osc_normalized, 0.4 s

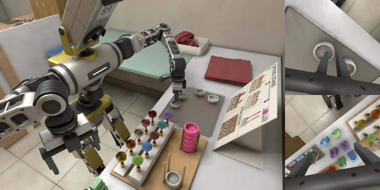R 309 -290 1048, 0 0 -100, 30 95 0, 110. L 301 332 844, 0 0 -100, -48 87 0, 20. Base. Camera 655 -426 1489, -49 63 -60, 81 59 -4

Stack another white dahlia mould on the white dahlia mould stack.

[0.000, 0.000, 0.000, 0.000, 0.000, 0.000, -1.00, -0.004, -0.001, -0.081, 0.000, 0.000, 0.000, 0.63, 0.000, 0.000, 0.000]
